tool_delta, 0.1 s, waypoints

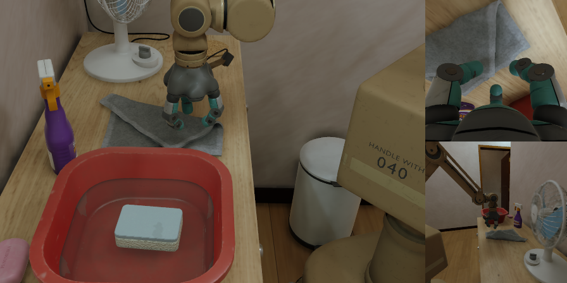R -30 544 809, 0 100 0, 25 0 -97, 45, tips 0 -32 119, 29 16 120, -29 17 120. Camera 624, 2 60 80, 100 -3 0

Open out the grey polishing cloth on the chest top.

R468493500500500533490t500504500i495497499m504497499
